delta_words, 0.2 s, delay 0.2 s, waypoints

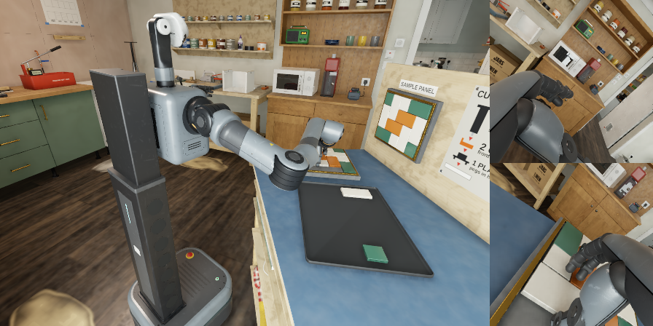R 339 469 991, 3 99 13, 14 -13 98, 58, tips 17 9 124, 27 84 125, 6 84 125, -13 40 66. L -192 258 1397, 99 15 3, 2 7 -100, 96, tips 17 13 122, 29 -106 123, 6 -107 125, -18 -107 121. Base. Camera 509, 1 45 89, 100 -2 0

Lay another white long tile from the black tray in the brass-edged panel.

R right 2 away 6 tipaway 0 open 1t499499500i500500500m500500500r500500500 L down 1 B500500500
